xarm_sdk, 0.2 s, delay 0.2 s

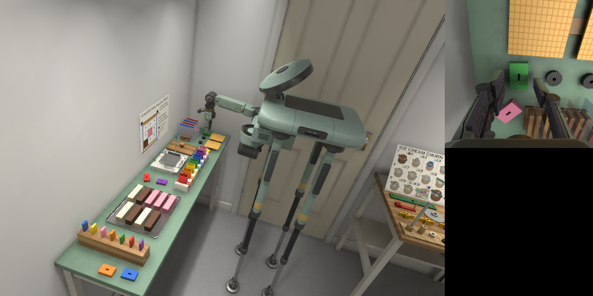R 579 -417 52, 0 0 -100, -6 100 0, 46. Base. Camera 173 1206 947, 14 -84 -53, -96 -25 14
arm.set_servo_cartesian([579.4, -416.9, 52.1, -180.0, 0.0, -176.8])
arm.set_gripper_position(327)
base.move(0.0, 0.0, 0.0)

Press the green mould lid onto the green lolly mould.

arm.set_servo_cartesian([579.8, -415.9, 23.5, -180.0, 0.0, -176.8])
base.move(0.0, 0.2, 0.0)
